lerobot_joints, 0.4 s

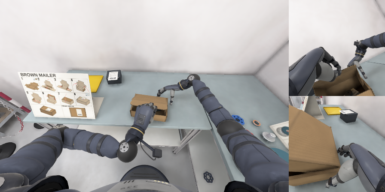R joints 45 25 -33 65 83 -80 -27, 575 -128 916, -40 30 -87, 61 79 0, 92, tips 15 -6 125, 21 101 125, 4 100 125, -13 101 121, -28 100 104. L joints 41 29 -93 135 -49 -78 90, 405 -44 1050, 70 -43 -57, -59 10 -80, 0, tips 15 -40 123, 17 -52 125, 6 -44 68, -10 -41 61, -22 -40 55. Torso joints 759. Base. Head 1 49. Camera 128 2 1467, 65 2 -76, 2 -100 0
{"right_j1.pos": 45.1, "right_j2.pos": 24.7, "right_j3.pos": -33.5, "right_j4.pos": 65.3, "right_j5.pos": 83.1, "right_j6.pos": -80.5, "right_j7.pos": -26.6, "right_grip.pos": 96, "right_thumb_x.pos": 15.1, "right_thumb_y.pos": -6.4, "right_thumb_z.pos": 124.7, "right_index_x.pos": 21.1, "right_index_y.pos": 100.6, "right_index_z.pos": 125.2, "right_middle_x.pos": 4.1, "right_middle_y.pos": 100.1, "right_middle_z.pos": 125.4, "right_ring_x.pos": -12.7, "right_ring_y.pos": 101.0, "right_ring_z.pos": 121.4, "right_little_x.pos": -27.7, "right_little_y.pos": 100.2, "right_little_z.pos": 104.4, "left_j1.pos": 41.0, "left_j2.pos": 29.0, "left_j3.pos": -92.9, "left_j4.pos": 134.8, "left_j5.pos": -49.1, "left_j6.pos": -77.9, "left_j7.pos": 90.3, "left_grip.pos": 0, "left_thumb_x.pos": 14.5, "left_thumb_y.pos": -40.3, "left_thumb_z.pos": 123.3, "left_index_x.pos": 17.3, "left_index_y.pos": -51.6, "left_index_z.pos": 125.5, "left_middle_x.pos": 6.5, "left_middle_y.pos": -43.7, "left_middle_z.pos": 68.2, "left_ring_x.pos": -10.0, "left_ring_y.pos": -41.4, "left_ring_z.pos": 60.8, "left_little_x.pos": -21.6, "left_little_y.pos": -40.2, "left_little_z.pos": 55.0, "t1.pos": 758.6, "forward.pos": 0.0, "left.pos": 0.0, "turn_left.pos": 0.0, "pan.pos": 1.4, "tilt.pos": 49.1}

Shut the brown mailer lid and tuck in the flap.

{"right_j1.pos": 45.1, "right_j2.pos": 24.7, "right_j3.pos": -33.5, "right_j4.pos": 65.3, "right_j5.pos": 83.1, "right_j6.pos": -80.5, "right_j7.pos": -26.7, "right_grip.pos": 95, "right_thumb_x.pos": 15.1, "right_thumb_y.pos": -6.9, "right_thumb_z.pos": 124.4, "right_index_x.pos": 21.2, "right_index_y.pos": 99.4, "right_index_z.pos": 125.2, "right_middle_x.pos": 4.2, "right_middle_y.pos": 100.2, "right_middle_z.pos": 125.4, "right_ring_x.pos": -12.7, "right_ring_y.pos": 101.1, "right_ring_z.pos": 121.3, "right_little_x.pos": -27.7, "right_little_y.pos": 100.6, "right_little_z.pos": 104.9, "left_j1.pos": 40.6, "left_j2.pos": 29.2, "left_j3.pos": -93.2, "left_j4.pos": 133.9, "left_j5.pos": -50.6, "left_j6.pos": -77.1, "left_j7.pos": 91.3, "left_grip.pos": 0, "left_thumb_x.pos": 15.4, "left_thumb_y.pos": -43.6, "left_thumb_z.pos": 122.3, "left_index_x.pos": 18.2, "left_index_y.pos": -48.6, "left_index_z.pos": 124.7, "left_middle_x.pos": 6.5, "left_middle_y.pos": -44.4, "left_middle_z.pos": 67.7, "left_ring_x.pos": -10.1, "left_ring_y.pos": -41.6, "left_ring_z.pos": 60.7, "left_little_x.pos": -21.3, "left_little_y.pos": -40.1, "left_little_z.pos": 55.1, "t1.pos": 758.6, "forward.pos": 0.0, "left.pos": 0.0, "turn_left.pos": 0.0, "pan.pos": 1.4, "tilt.pos": 49.1}
